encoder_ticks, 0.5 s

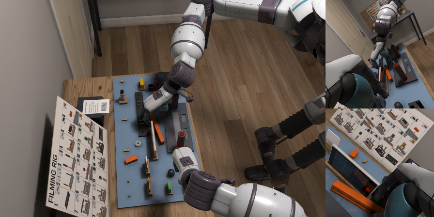R joints 109 40 -93 112 41 -67 71, 747 -37 45, 5 1 -100, 98 20 5, 25, tips 22 35 153, 34 81 154, 9 81 154. L joints 119 70 -90 102 129 -58 -58, 687 288 189, 5 -20 -98, -21 96 -20, 0, tips 21 -51 153, 34 -64 155, 9 -64 154. Torso joints 407. Base. Camera 828 760 1167, -9 -60 -79, -99 13 1
3293,2501,985,3318,2519,1285,2856,25,22,35,153,34,81,154,9,81,154,3403,2842,1025,3203,3516,1390,1389,0,21,-51,153,34,-64,155,9,-64,154,407,0,0,2048

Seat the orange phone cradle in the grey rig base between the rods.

3279,2500,983,3314,2503,1292,2860,19,22,40,153,34,76,154,9,76,154,3403,2843,1025,3203,3517,1390,1389,0,21,-54,153,33,-63,154,9,-63,154,407,0,0,2048
